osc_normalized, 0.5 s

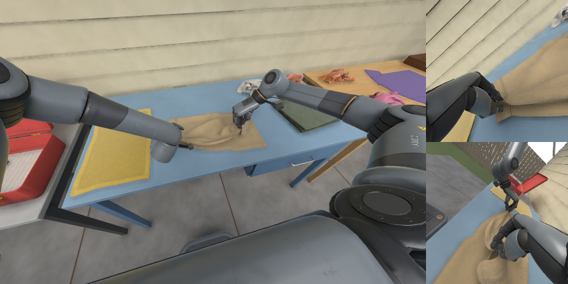R 541 -252 927, 0 1 -100, 11 99 1, 0, tips 11 49 119, 24 47 121, 6 46 64, -14 43 57. L 602 56 857, 38 0 -93, -93 -1 -38, 0, tips 17 -41 124, 24 -57 126, 6 -58 126, -13 -49 121. Base. Head -14 52. Camera 124 -19 1391, 60 -15 -78, -25 -97 0

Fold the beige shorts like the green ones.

[-0.257, -0.088, 0.020, 0.000, 0.000, 0.000, 1.00, 0.000, 0.000, 0.000, 0.000, 0.000, 0.000, 0.000, 0.000, 0.000, 0.000, 0.000, 0.000, 0.000, 0.000, 0.000, 0.000, 0.000, 0.000, 1.00, 0.000, 0.000, 0.000, 0.000, 0.000, 0.000, 0.000, 0.000, 0.000, 0.000, 0.000, 0.000, 0.000, 0.000, 0.000, 0.000, 0.000]
